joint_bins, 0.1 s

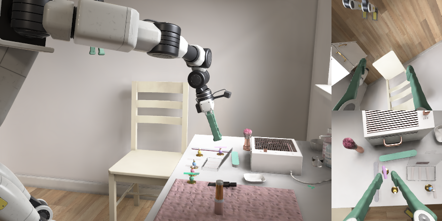R joints 109 15 -96 49 -71 -19 -14, 760 -269 83, 25 -19 -95, -66 -75 -3, 27. L joints 0 137 35 109 -72 36 141, 506 416 411, 0 0 -100, 0 100 0, 124. Torso joints 441. Camera -95 -1276 449, 51 84 -19, 86 -52 0

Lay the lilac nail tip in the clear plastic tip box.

128 127 128 127 129 128 126 56 128 128 128 128 128 128 128 255 128
